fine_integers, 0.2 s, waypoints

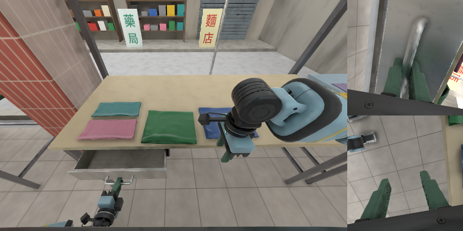R 384 -161 961, 0 0 -100, 100 -1 0, 46. L 365 253 705, 95 1 -31, 31 1 95, 12. Base. Head 0 45. Camera 195 0 1316, 71 0 -71, 0 -100 0
38444,-16096,96135,22296,22110,72,4564,36533,25329,70452,14272,14541,10496,1163,0,0,0,-10,7846

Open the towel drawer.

38417,-16079,96148,22291,22106,72,4564,34234,25431,70455,14289,14553,10491,29,1,5,1,-32,7846
